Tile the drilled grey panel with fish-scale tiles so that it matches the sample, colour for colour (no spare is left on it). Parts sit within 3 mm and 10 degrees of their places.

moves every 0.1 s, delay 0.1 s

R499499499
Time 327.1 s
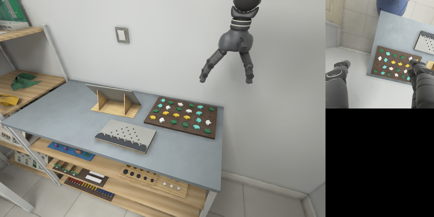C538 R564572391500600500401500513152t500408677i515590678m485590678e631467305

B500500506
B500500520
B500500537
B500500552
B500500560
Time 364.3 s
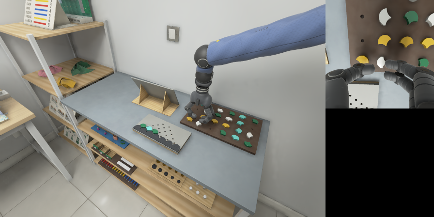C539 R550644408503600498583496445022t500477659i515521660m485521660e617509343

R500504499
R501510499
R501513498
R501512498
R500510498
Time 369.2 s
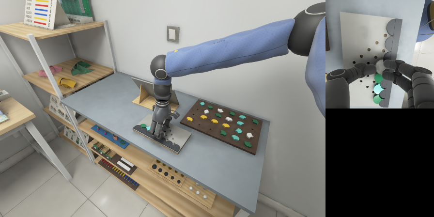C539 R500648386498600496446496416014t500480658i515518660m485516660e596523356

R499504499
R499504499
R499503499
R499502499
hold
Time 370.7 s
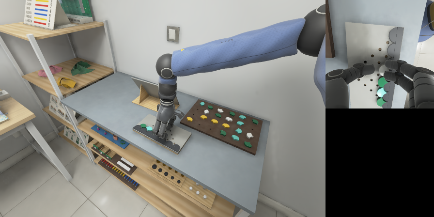C539 R507646386498600497444496417021t500477658i515521660m485521660e603521353

R553492496500505500500e545498479
R553493497500505500500e545499477
R553494497500505500500e543499476
R553496496499505499500e543501475
R554498496499505499500e541502474
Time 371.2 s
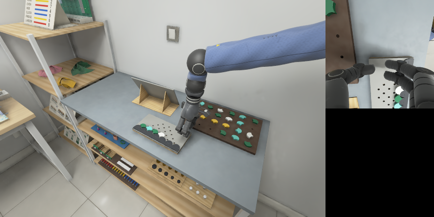C539 R535642385497600497437496422021t500477658i515521660m485521660e627518341

R554499497500505499500e539502473
R554498497500505499500e539502471
R553499496500504500500e536505471
R553500496500504500500e535505470
R551500496500505499500
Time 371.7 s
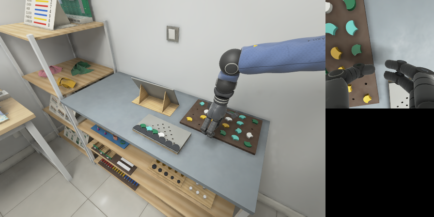C539 R564642383497600497431496428021t500477658i515521660m485521660e649519326

R547500497500505499500
R540501498500504499500
R533501498500503499500e517504482
R524501498500502499500e511502487
R515500499
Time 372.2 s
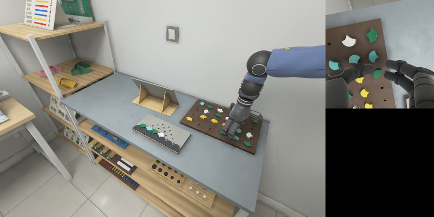C538 R588643382496600497425495434021t500477658i515521660m485521660e663522312

R507501499500501500500
R503500499
hold
R499499499
hold
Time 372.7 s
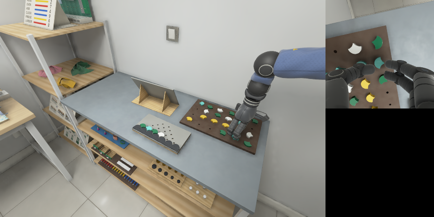C538 R593644382496600497424495435021t500477658i515521660m485521660e665522309

hold
R500504500500499499500
R500510501
R500513501
R500513501
R499510500
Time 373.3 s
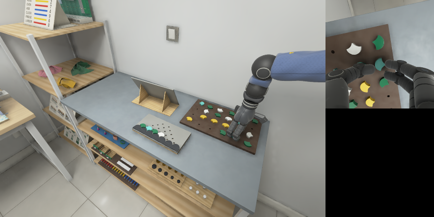C538 R593648382497600497425496434021t500477658i515521660m485521660e665524311

R499507499t500505500i500495500m500496500
R499503499t500506500m500495500
Ri500495500m500495500
R499499499t500499500i500498500m500495500
R499500499t500500499i500498499m500499499
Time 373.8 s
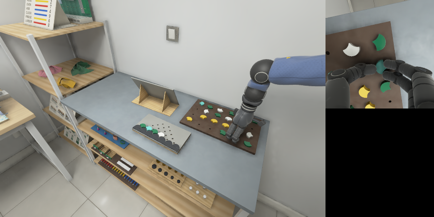C538 R593652383497600497425496434014t500481659i515518661m485517660e664526312

Rt500502498i500497498m500498498
Rt500504498i500497498m500497498
R499498499t500505498i500496498
R499495499m500496498
R499491499t500504498
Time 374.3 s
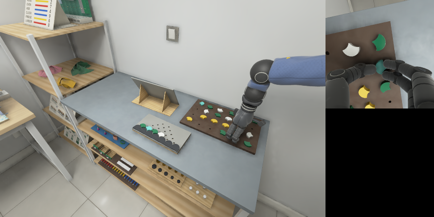C538 R593652382497600497425496434014t500480658i515517660m485517660e665526312

R499487499t500503499m500497499e500493498
R498486499i500497499
R491488499500499500500
R483490499500498500500
R470492499500497500500
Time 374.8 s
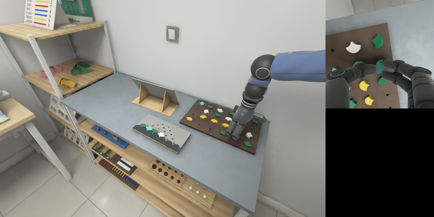C538 R591647382497600497426496433014t500480659i515517661m485517660e664523311

R459493499500497500500e480495521
R452493499500496500500e475495525
R449494499500496500500e472496527
R448496498500496500500e472499527
R449497498500496500500e472500526
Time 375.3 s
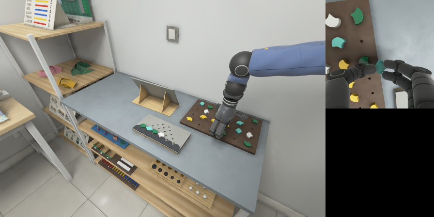C538 R572644382498600497430496429014t500480659i515517661m485517660e653520322

R449498498500496501500e469501526
R449499498500496501500e468501525
R448499498500495501500e466502525
R448499498500496500500e465503525
R449500498500496500500e464503524
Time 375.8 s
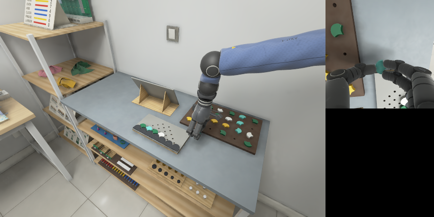C539 R542643381498600497436496423014t500480659i515517661m485517660e635519337

R449500498500496501500e464503522
R451501498500496501500e465504520
R454501498500496501500e466504518
R461501498500497500500
R468500498500497500500
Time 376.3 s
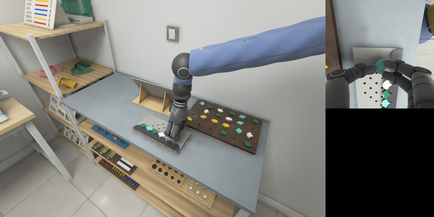C539 R517645381498600496442496419014t500480659i515517661m485517660e614520348

R477500498
R484500499
R491501499
R495501499501499501500
hold
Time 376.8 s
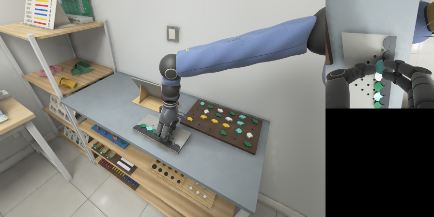C539 R508645380498600496443496418014t500480659i515517661m485517660e605521352

hold
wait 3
R500500499
R501502499501501499500
R502503499501501498500
R501504499501500498500
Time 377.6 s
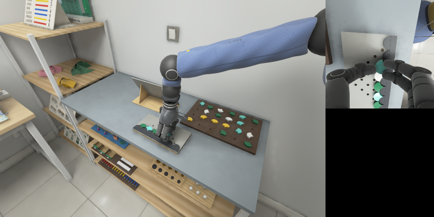C539 R508646380498600497444496418014t500480659i515517661m485517660e606521352

R500504500
R499505499
R499504499
R499504499
R499503500
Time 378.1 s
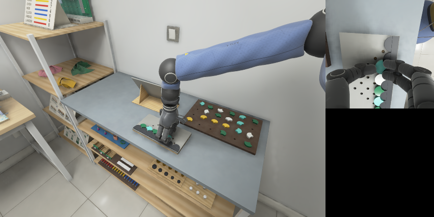C539 R508649380499600498444498418014t500480659i515517661m485517660e604523353

R499503500
hold
hold
hold
R499498499t500502499i500498499m500498499
R499497499t500501500i500499500m500499500
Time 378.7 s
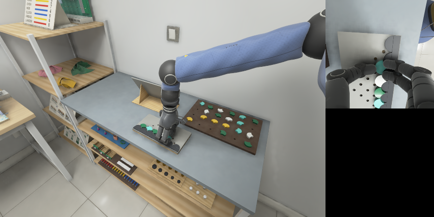C539 R508651381499600498444498418014t500480659i515517661m485517660e604524354

R499495499t500499500i500501500m500501500
R500494499t500497500i500503500m500503500
R507490500500502500500t500496500i500504500m500504500
R516486502500505500500t500498500m500504500e518491491
R530485504500509500500e529491486
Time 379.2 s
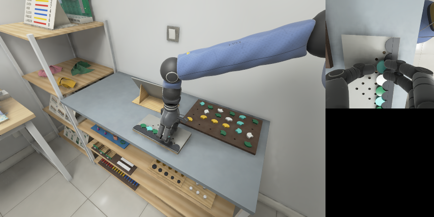C539 R511647381499600498442498419020t500477659i515520661m485520660e606522353

R542488505500512500500e537497483
R549491505499513500500e543500480
R552492506499514500500e545500477
R553494507500515500500e543503476
R553496507500515500500e542504475
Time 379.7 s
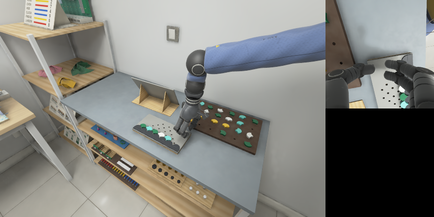C539 R535642384498600498425497434022t500477659i515521661m485521660e625519343

R553498506499515500500e539505475
R553499506499514500500
R553500506500514499500
R550501506500514499500
R544501506500513500500e527506478
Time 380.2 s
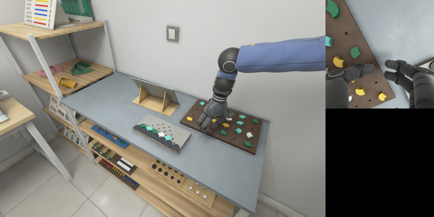C539 R563642388496600498410496457022t500477659i515521661m485521660e646522329

R537501505500511500500e521505482
R527501503500507499500e514504488
R518502501500505499500e510506492
R510501501e505504496
R504501500
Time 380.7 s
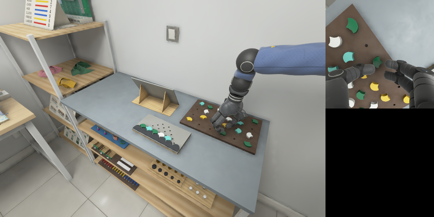C538 R579644390495600498404495472022t500477659i515521661m485521660e656524320

hold
hold
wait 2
R500504499
R501510500501500500500
R501513500
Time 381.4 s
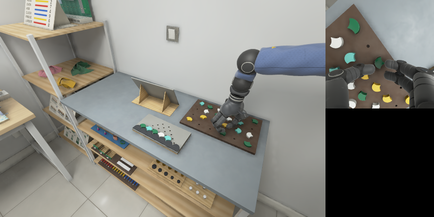C538 R580645390496600498404496471022t500477659i515521661m485521660e657525320

R500513499
R499510499
R499507499t500506500i500495500m500495500
R499503499t500507500i500494500
R499501499m500495500
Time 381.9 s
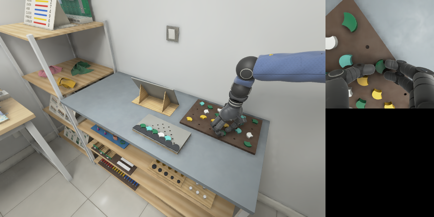C539 R581651390496600499404496471019t500478659i515520661m485520660e657529321

Rt500499500i500499499m500495500
Rt500500499i500497498m500498499
Rt500502497i500496497m500497497
Rt500505497i500495498m500497497
R499498499
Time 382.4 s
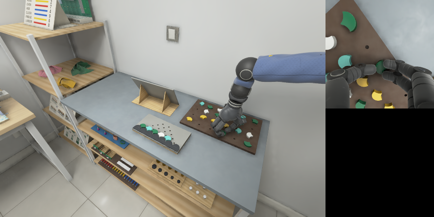C538 R581652391496600499404496471014t500480658i515517660m485517660e657529321

R499495499
R499491499
R499487499e499493499
R498486499
R492487498500498500500
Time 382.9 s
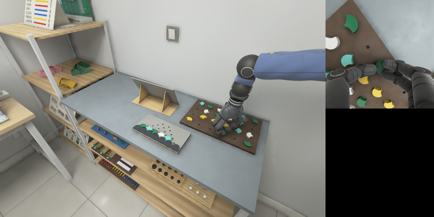C539 R581649390496600499404496471014t500480658i515517661m485517660e657528320

R484489496500495500500
R471491493500492500500
R460492491500489500500
R453494489500486499500e475493521
R450495488500485500500e472493522
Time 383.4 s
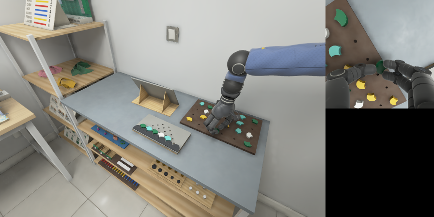C538 R567644387496600499409496458014t500480658i515517661m485517660e652524324

R449497487499485500500e473496522
R451498487499486500500e472497522
R450499487500485500500e468498523
R450499488500485501500e467499522
R451500488500486501500
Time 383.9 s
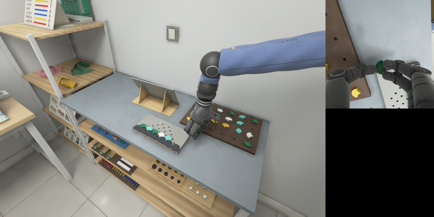C539 R541644381497600498424496435014t500481658i515517661m485517660e635520337

R453501488500486501500
R457501489500488500500
R464501491500490500500
R473501493500492501500e479501510
R482501495500494501500
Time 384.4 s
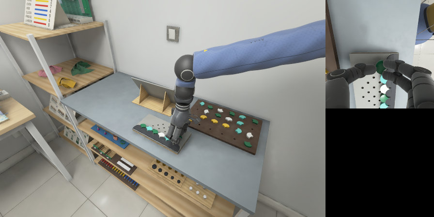C539 R520645376498600497441496420014t500481658i515517661m485517660e618520347

R490500497
R495501498
hold
hold
hold
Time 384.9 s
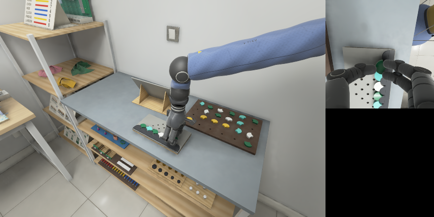C539 R516646375497600497444496418014t500481658i515517661m485517660e614520349

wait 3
R500500499500500499500
R501502499499500498500
R501503500
R501504500499500499500
R500504500
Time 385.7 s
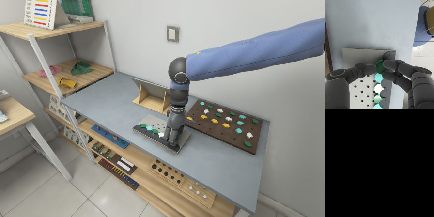C539 R517647375499600495443496418014t500481658i515517661m485517660e613521349

R499504499
R498504499
R499504499
R499504499
R499502499
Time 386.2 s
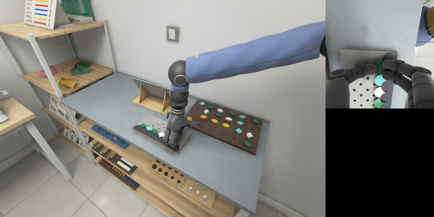C539 R517650375499600495443495418014t500480658i515517661m485517660e612523350

hold
R499499499
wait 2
Rt500503499i500497498m500498499
R499498500t500501500i500499500m500499500
R499496500t500499500i500501500m500501500
R500493500500501500500t500497500i500503500m500503500
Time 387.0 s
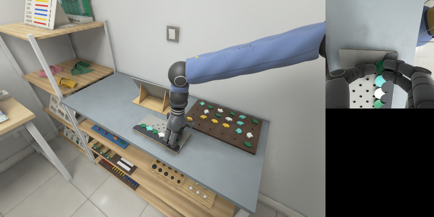C539 R517650375499600495443495418014t500480659i515517661m485517660e612523350

R504490505500503500500t500496500i500504500m500504500
R508488514500507500500t500498500i500504500
R515488526500512500500i500502499e511496494
R522489535500517500500e511498494
R527491541500520500500e514502494
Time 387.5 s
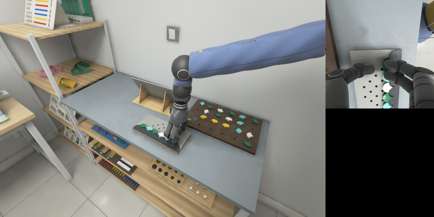C539 R520646381498600495435495424021t500477659i515521661m485521660e615521348

R528492544501521500500
R528494545501522499500
R528495545501522499500
R528496546501522499500e503506500
R529497545501522499500e500507502
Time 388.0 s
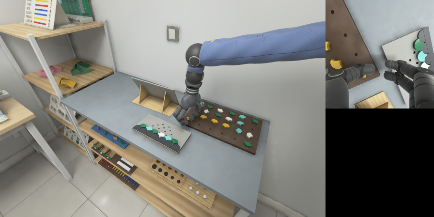C539 R535642405496600496411495454021t500477659i515521660m485521660e621523346

R529498545501521499500e498509503
R529499545502521499500e496512505
R528500545502522499500e493511506
R527500545502522499500
R526501543501521499500
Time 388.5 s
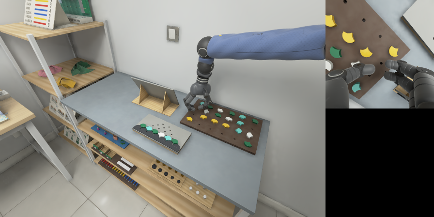C539 R551642430495600498400495493021t500477659i515521660m485521660e619527348

R525501540501519499500
R522502534502516499500
R517502527502513499500e483504508
R511501519501510499500e482499507
R506499513501507499500e486499505
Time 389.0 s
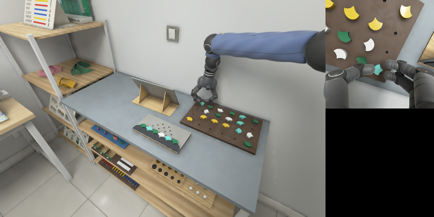C539 R563643448495600500403495524021t500477659i515521660m485521660e611532352

R503500507
R501500502
R500500500
hold
hold
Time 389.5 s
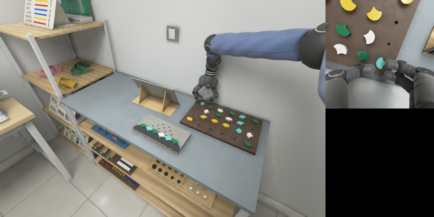C539 R567644454496600501405496532021t500477659i515521660m485521660e608531353

hold
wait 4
R498504499501501500500
R498509499
R499513499
R499512500
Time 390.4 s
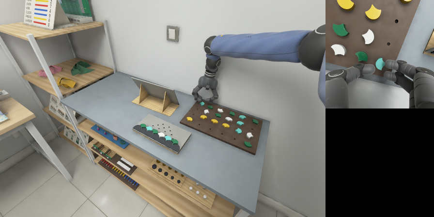C539 R566646454496600502406496533021t500477659i515521660m485521660e609533353

R498510499
R498507499t500505500i500496500m500496500
R499503499t500506500i500495500m500495500
Ri500495500m500495500
R499499499t500499500i500495500m500495500
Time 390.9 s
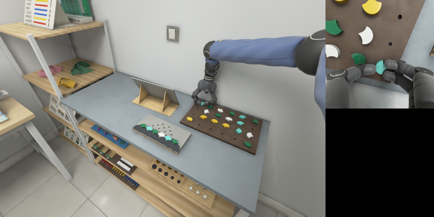C539 R566652454496600502406496533017t500480659i515520660m485519660e609536354

Rt500500499i500499499m500499499
Rt500502498i500498498m500498498
Rt500505497i500497498m500497498
R499498498m500497498
R499494498t500505498m500496498
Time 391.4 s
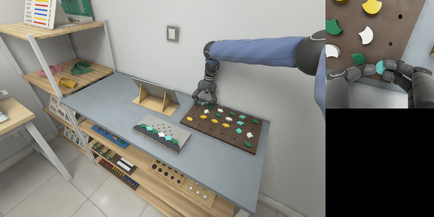C539 R566652454496600502406496533014t500480658i515518660m485517660e609536354

R499490499
R499487499i500496498
R498487498500499500500
R494489493500497500500
R489491486500494500500
